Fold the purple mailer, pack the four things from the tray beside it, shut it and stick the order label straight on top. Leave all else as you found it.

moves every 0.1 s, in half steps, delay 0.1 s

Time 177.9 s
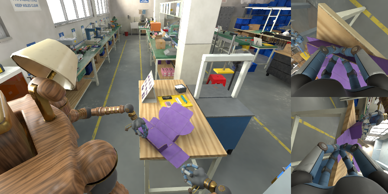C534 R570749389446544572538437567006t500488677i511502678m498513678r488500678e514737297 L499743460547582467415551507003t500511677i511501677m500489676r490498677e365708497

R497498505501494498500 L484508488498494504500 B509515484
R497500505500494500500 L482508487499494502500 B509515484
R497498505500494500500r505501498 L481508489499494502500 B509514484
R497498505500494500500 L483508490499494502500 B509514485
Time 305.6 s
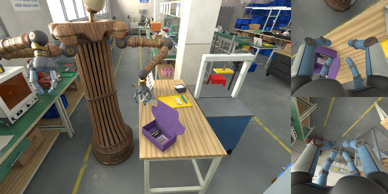C534 R365600412509587451598483487037t500472679i528499679m500528678r472500679e260565467 L498699536500600499467501594079t500550679i549500679m500451679r451500679e553579613

L585498570502484501500e491468595
L586500566500484500500e487470586
L587500564500484500500e485466581
L587498564501484498500e483468571
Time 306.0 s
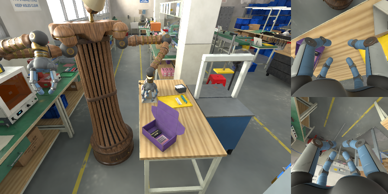C534 R365600412509587451598483487037t500472679i528499679m500528678r472500679e260565466 L516699550500600500456500590079t500550679i549500679m500451679r451500679e551572634

L587500564501484498500e480478568
L585500564500484500500e479476565
L585498564500484500500
L587498564501484498500
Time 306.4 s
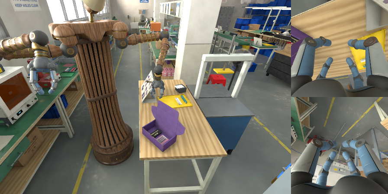C534 R365600412509587451598483487037t500472679i528499679m500528678r472500679e260565466 L535699564499600500445500584079t500550679i549500679m500451679r451500679e546566649

L585500564501484498500e479488550
L585500564500484500500e481488542
L585498564500484500500e482492534
L585498564501484498500e483498532
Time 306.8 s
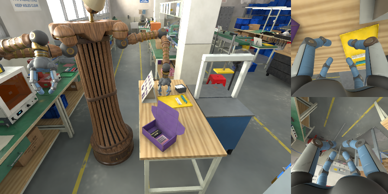C534 R365600412509587451598483487037t500472679i528499679m500528678r472500679e260565466 L555699577499600500436499576079t500550679i549500679m500451679r451500679e541564659

L585498564501484498500e485500528
L585498564501484498500e487508527
L585498564501484498500e489512524
L585500564499484497500e492514516
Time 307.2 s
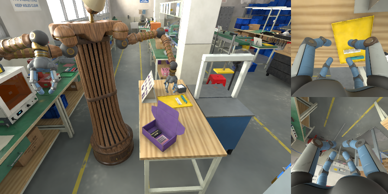C534 R365600412509587451598483487037t500472679i528499679m500528678r472500679e260564466 L574699591499600500427499568079t500550679i549500679m500451679r451500679e538565666

L583508564501484498500e494520513
L582516562501484498500e500528504
L575536557501488498500e506546496
L571554552501494498500e509560491
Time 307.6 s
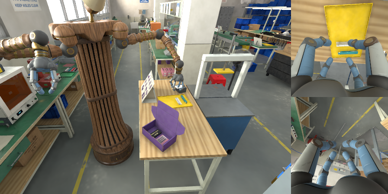C534 R365600412509587451598483487037t500472679i528499679m500528678r472500679e260565466 L593702604499600500419500559079t500550679i549500679m500451679r451500679e538572668

L559572545e509570484
L552580539e510576478
L549584536e507582475
L544580533e507578470
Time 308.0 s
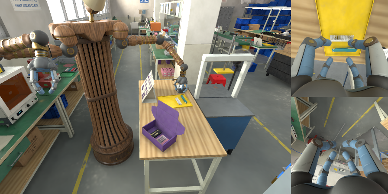C534 R366600412509587451598483487037t500472679i528499679m500528678r472500679e260565466 L606718613499600500418499558079t500550679i549500679m500451679r451500679e539589664

L524550520e506548477
Le502514492
L498496499
hold
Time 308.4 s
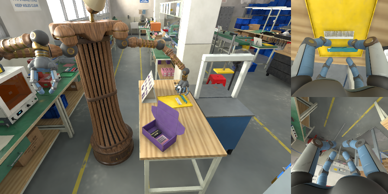C534 R366600412508587451598483487037t500472679i528499679m500528678r472500679e260565466 L612727617499600500418500558079t500550679i549500679m500451679r451500679e540595662

L494504499
L476538495
L459572494e485558504
L460582495
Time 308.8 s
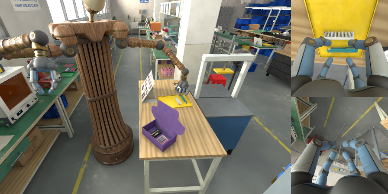C534 R365600412508587451598483487037t500472679i528499679m500528678r472500679e260565466 L608733616500600500418500558079t500550679i549500679m500451679r451500679e538601662

L473574496
L486564498
L493554501
L497530501
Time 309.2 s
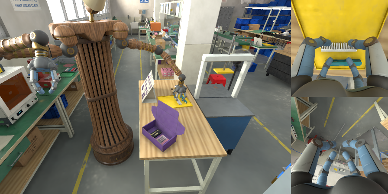C534 R366600412508587451598483487037t500472679i528499679m500528678r472500679e260565466 L604749616500600500418500558079t500550679i549500679m500451679r451500679e536613659

L498508499
hold
Lt500498500i498500500m500502500r503500500
Lt500496500i496500500m500504500r505500500
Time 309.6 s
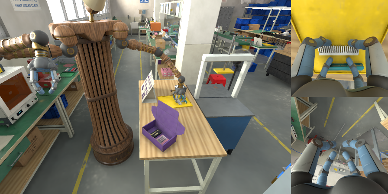C534 R366600412508587451598483487037t500472679i528499679m500528678r472500679e260565466 L604752616500600500418500558079t500550679i549500679m500451679r451500679e536614659

Lt500496500m500504500
Lt500496500i496500500m500504500r505500500
Lt500496500i496500500m500504500r505500500
Lt500496500i496500500m500504500r505500500
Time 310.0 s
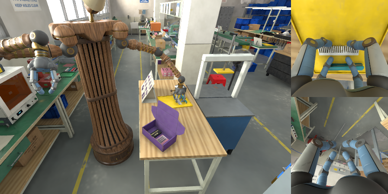C534 R366600412508587451598483487037t500472679i528499679m500528678r472500679e260565466 L604751616500600500418500558069t500544678i545500679m500456679r457500679e536614659

Lt500496500i496500500m500504500r505500500
Lt500496500i496500500m500504500r505500500
Lt500496500i496500500m500504500r505500500
Lt500496500i496500500m500504500r505500500
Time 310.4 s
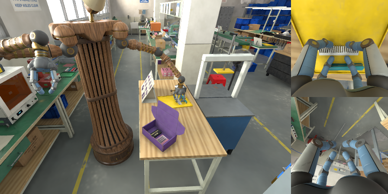C534 R366600412508587451598483487037t500472679i528499679m500528678r472500679e260565466 L604751616500600500418500558059t500539678i540500679m500461679r463500679e536614659

Lt500496500i496500500m500504500r505500500
Lt500496500i496500500m500504500r505500500
Lt500496500i496500500m500504500r501500500
Lt500496500i500499500m500504500
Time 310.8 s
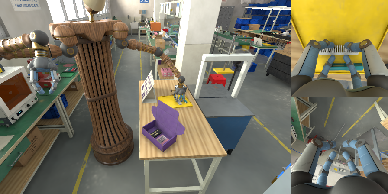C534 R366600412508587451598483487037t500472679i528499679m500528678r472500679e260565466 L604751616500600500418500558049t500534679i536501679m499465679r466499679e536614659

Lt500499499i497499499m500502499r504501498
Lt500497498i493499497m501506497r509501497
Lt500494497i489499495m501510495r513501495
Lm501510496
hold
